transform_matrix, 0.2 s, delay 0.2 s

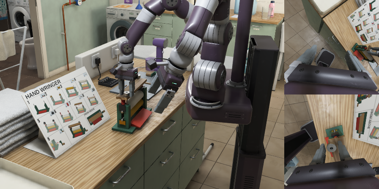R 425 -15 204, -1 -1 -100, 97 -26 0, 41. L 232 369 359, 44 -8 -89, 36 -90 26, 94. Base. Camera 80 1403 836, 17 -90 -40, -98 -19 0
right matrix: 0.257 0.967 -0.006 0.425 0.966 -0.257 -0.008 -0.015 -0.009 -0.004 -1.000 0.204; gripper: 0.041
left matrix: 0.821 0.358 0.445 0.232 0.434 -0.898 -0.077 0.369 0.372 0.256 -0.892 0.359; gripper: 0.094
base: 0.000 0.000 0.000

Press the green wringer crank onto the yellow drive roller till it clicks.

right matrix: 0.259 0.966 -0.007 0.425 0.966 -0.259 -0.009 -0.015 -0.010 -0.005 -1.000 0.212
